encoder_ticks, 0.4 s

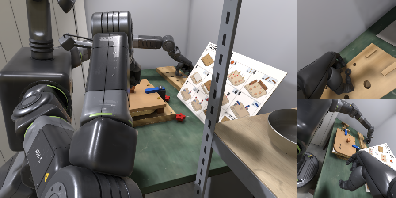R joints 117 74 -57 137 132 -81 5, 242 -181 223, 0 0 -100, 34 94 0, 35, tips 15 12 124, 15 81 125, 6 43 75, -10 40 67, -21 39 59. L joints 103 42 -100 59 86 -51 18, 702 341 31, 0 0 -100, -100 4 0, 20, tips 17 -22 106, 17 -72 107, 6 -44 74, -10 -40 66, -22 -39 60. Torso joints 205. Base. Camera 162 -696 492, 26 84 -47, 96 -29 1
3384,2892,1396,3603,3551,1124,2108,35,15,12,124,15,81,125,6,43,75,-10,40,67,-21,39,59,3224,2528,912,2724,3027,1462,2256,20,17,-22,106,17,-72,107,6,-44,74,-10,-40,66,-22,-39,60,205,0,0,2048

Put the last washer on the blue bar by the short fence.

3382,2893,1395,3604,3549,1126,2106,35,15,12,124,15,81,125,6,43,75,-10,41,66,-21,38,59,3211,2528,914,2723,3021,1473,2258,20,17,-22,106,17,-72,107,6,-44,74,-10,-40,65,-21,-39,59,206,0,0,2048
